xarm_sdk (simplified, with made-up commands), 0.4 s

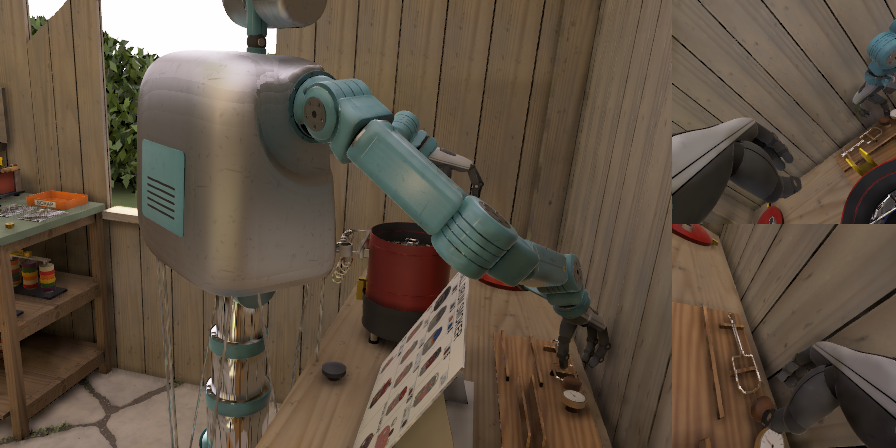R 442 -530 885, 0 0 -100, 94 -34 0, 45, tips 15 17 125, 21 76 126, 4 77 126. L 490 -188 1126, 22 -22 -95, -63 71 -31, 21, tips 15 -29 125, 21 -64 125, 4 -65 125. Base. Camera -555 -914 1401, 64 72 -27, 76 -65 6
right.set_servo_cartesian([442.3, -530.1, 884.8, -180.0, 0.0, 70.0])
right.set_gripper_position(397)
right.move_thumb(15.2, 16.6, 124.7)
right.move_index(21.2, 76.3, 125.6)
right.move_middle(4.0, 76.7, 125.6)
left.set_servo_cartesian([490.3, -188.5, 1126.0, -161.8, 1.0, -138.0])
left.set_gripper_position(183)
left.move_thumb(14.9, -28.8, 124.5)
left.move_index(21.3, -64.4, 125.0)
left.move_middle(3.7, -64.6, 125.1)
base.move(0.0, 0.0, 0.0)

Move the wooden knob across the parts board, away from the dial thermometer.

right.set_servo_cartesian([437.4, -532.8, 863.2, -180.0, 0.0, 70.0])
right.set_gripper_position(400)
right.move_thumb(15.3, 16.5, 124.7)
right.move_index(21.2, 76.5, 125.6)
right.move_middle(4.1, 76.8, 125.7)
left.set_gripper_position(182)
left.move_thumb(15.1, -29.1, 123.7)
left.move_index(21.3, -64.5, 125.0)
left.move_middle(3.7, -64.6, 125.0)
base.move(0.1, 0.2, 0.0)
